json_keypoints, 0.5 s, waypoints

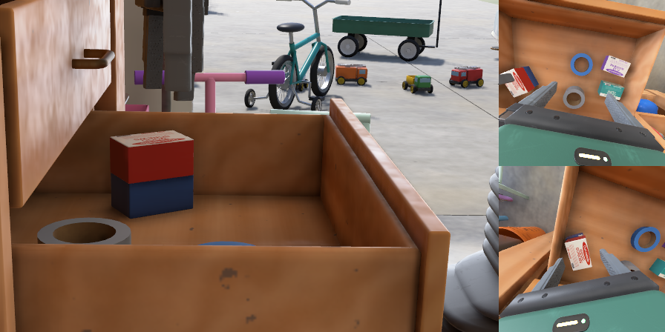R 626 -26 171, 5 2 -100, -56 83 -1, 81. L 576 210 230, 0 0 -100, 0 100 0, 110. Camera 482 1044 357, 3 -96 -26, -100 -4 3
{"right": {"points": [620.2, -29.1, 291.3, 653.7, -68.3, 171.8, 597.5, 15.5, 171.2]}, "left": {"points": [576.5, 210.6, 349.7, 576.2, 275.5, 229.7, 576.2, 145.5, 229.8]}}

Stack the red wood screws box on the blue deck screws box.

{"right": {"points": [615.1, -30.9, 305.5, 656.2, -81.0, 185.3, 584.0, 27.1, 186.0]}, "left": {"points": [576.7, 210.8, 349.5, 576.4, 275.8, 229.5, 576.5, 145.8, 229.5]}}
